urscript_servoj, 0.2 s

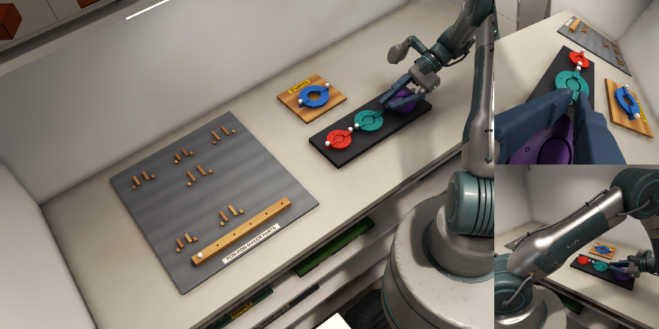R joints 48 51 95 44 84 11, 461 -225 63, 16 86 -48, 97 -5 23, 9. Torso joints 145. Base. Camera -142 602 1074, 54 -30 -78, -60 -79 -11
servoj([0.8439, 0.8965, 1.6530, 0.7735, 1.4669, 0.1880])
rq_move(229)
set_torso([0.145])
set_base([0.000, 0.000, 0.0000])

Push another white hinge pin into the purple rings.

servoj([0.8444, 0.9038, 1.6492, 0.7725, 1.4637, 0.1865])
rq_move(236)
set_base([0.000, 0.000, 0.0003])
